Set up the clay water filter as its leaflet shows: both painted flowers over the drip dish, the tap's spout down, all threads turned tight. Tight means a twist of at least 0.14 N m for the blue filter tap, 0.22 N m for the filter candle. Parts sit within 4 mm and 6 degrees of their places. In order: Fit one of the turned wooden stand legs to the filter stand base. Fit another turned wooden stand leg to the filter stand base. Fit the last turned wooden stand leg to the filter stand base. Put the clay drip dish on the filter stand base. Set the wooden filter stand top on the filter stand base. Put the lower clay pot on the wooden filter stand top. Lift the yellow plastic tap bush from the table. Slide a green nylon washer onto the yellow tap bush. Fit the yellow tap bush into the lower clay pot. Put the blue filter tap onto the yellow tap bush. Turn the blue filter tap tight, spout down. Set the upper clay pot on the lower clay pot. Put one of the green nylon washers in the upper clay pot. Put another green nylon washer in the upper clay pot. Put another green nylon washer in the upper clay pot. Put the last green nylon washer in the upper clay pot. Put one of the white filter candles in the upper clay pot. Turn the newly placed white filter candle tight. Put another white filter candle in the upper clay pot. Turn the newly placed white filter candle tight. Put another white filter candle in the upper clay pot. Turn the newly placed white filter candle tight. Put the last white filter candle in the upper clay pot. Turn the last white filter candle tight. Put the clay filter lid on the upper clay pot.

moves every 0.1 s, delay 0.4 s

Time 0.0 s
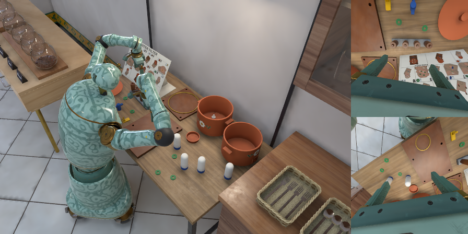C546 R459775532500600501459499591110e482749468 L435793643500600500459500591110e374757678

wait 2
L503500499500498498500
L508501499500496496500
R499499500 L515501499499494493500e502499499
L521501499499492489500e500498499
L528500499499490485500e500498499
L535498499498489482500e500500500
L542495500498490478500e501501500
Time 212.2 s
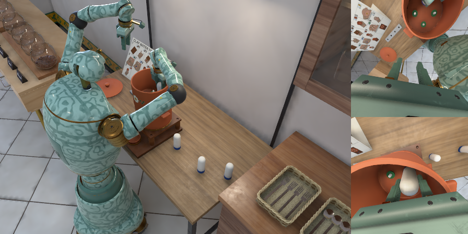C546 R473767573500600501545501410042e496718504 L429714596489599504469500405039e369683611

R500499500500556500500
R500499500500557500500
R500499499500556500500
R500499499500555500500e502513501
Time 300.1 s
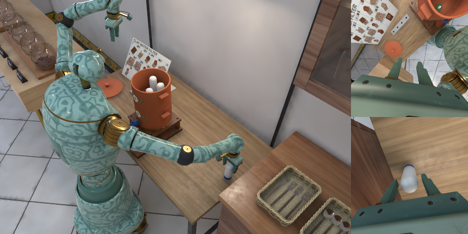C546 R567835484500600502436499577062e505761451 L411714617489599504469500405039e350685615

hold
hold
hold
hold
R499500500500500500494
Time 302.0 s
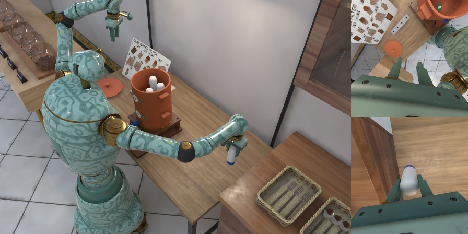C546 R567792484500600501423499564042e506740443 L412714617489599504469500405039e350685615

R450471519500450501500
R448474520500449501500
R448476521500449501500
R448476521500448501500
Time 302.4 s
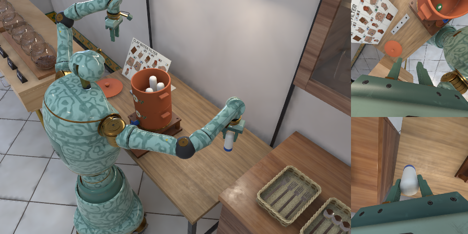C546 R556769488501600502403501523042e503731438 L411714617489599504469500405039e350685615

R447476521500448500500
R447476520500448500500
R447476520500448501500e499481508
R448476520500448501500
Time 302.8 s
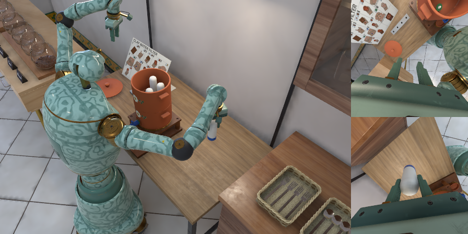C546 R535759496501600501413501451042e501727435 L411714617489599504469500405039e350685615

R449476522500448500500
R450475524500448500500
R454476528500449501500
R458476533500448501500
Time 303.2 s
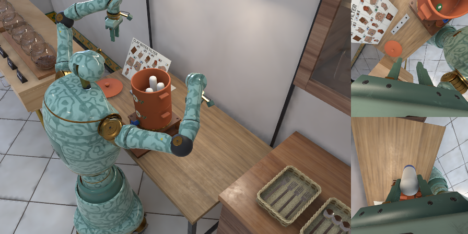C546 R513750504501600501470501405042e501720437 L411714617489599504469500405039e350685615

R462476538500448500500
R465476542500448500500
R466476544501448501500
R467476545501448501500
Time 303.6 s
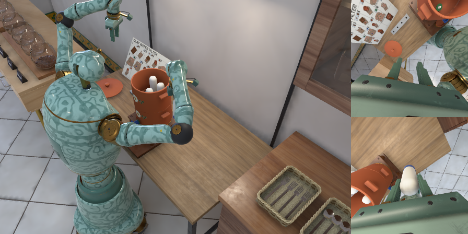C546 R493740515500600501543500410042e501710449 L411714617489599504469500405039e350685615

R467476546501448500500
R467476545501449500500
R467476546501448500500
R468477545501449500500
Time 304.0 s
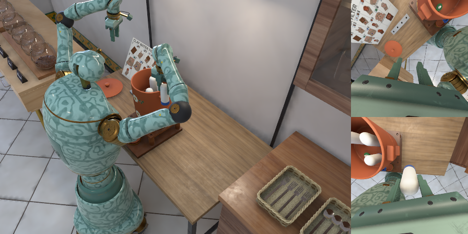C546 R478730532500600500593500464042e498699469 L411714617489599504469500405039e350685615

R467476545500448500500
R467478545500448500500
R468488544501448501500
R471502541501451501500
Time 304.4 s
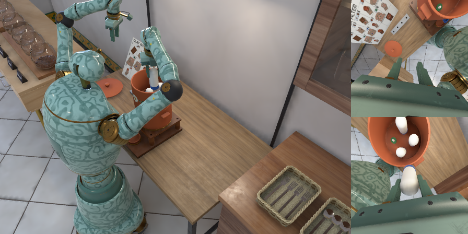C546 R464721551500600500593500537042e486689489 L411714617489599504469500405039e350685615

R479526529501462500500
R488546516501475500500
R495553506501487501500
R499551501
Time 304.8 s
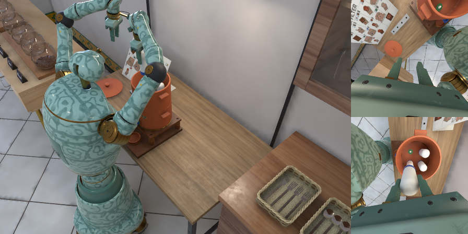C546 R450715569499600500542501591042e470685506 L411714617489599504469500405039e350685615

R499550499
R499548499e519530506
R499542500e515528506
R500533500
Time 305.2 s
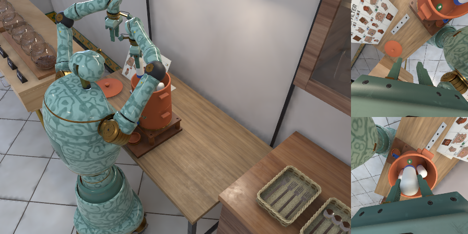C546 R446733576500600500513500599042e478695511 L412714617489599504469500405039e350685615

R500518499
hold
hold
hold
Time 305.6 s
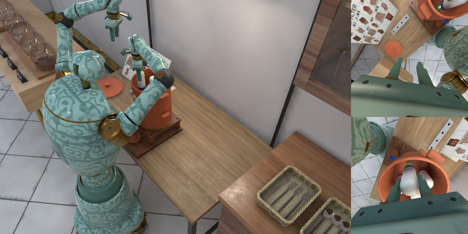C546 R446753576499600501513500599042e484707513 L411714617489599504469500405039e350685615

R500500500500490500500
R499501500500480500500
R499502499500476500500
R500502499500476500500
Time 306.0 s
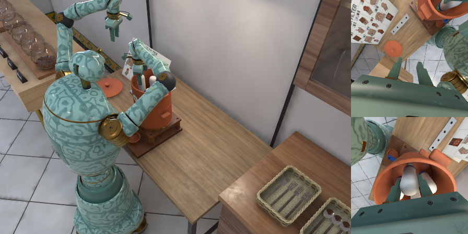C546 R446756576499600501513499599042e485707513 L411714617489599504469500405039e350685615

R500502499500476500500
R500502499500475500500
R499501499500475500500
R499501500500476500500
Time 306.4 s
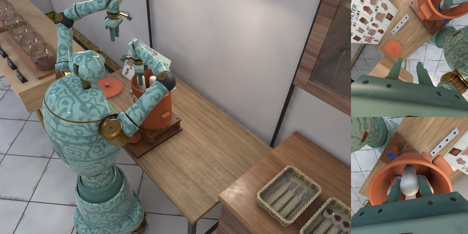C546 R446757576499600501485499599042e484707513 L411714617489599504469500405039e350685615

R500501500500476500500
R500502500500475500500
R500502499500476500500
R499502499500476500500
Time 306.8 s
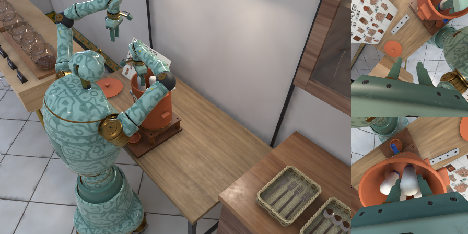C546 R446758576499600500451499587042e484707513 L411714617489599504469500405039e350685615

R499502499500476500500
R499503499500477500500
R500509499501483500500
R500514500501490500500
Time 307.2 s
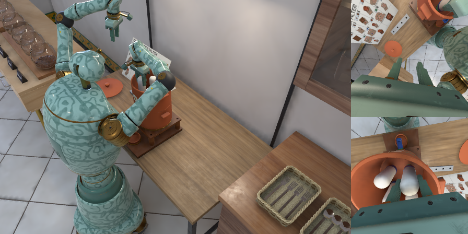C546 R446759576499600500423499564042e484707513 L411714617489599504469500405039e350685615

R500515499
R499513500
hold
R499502499
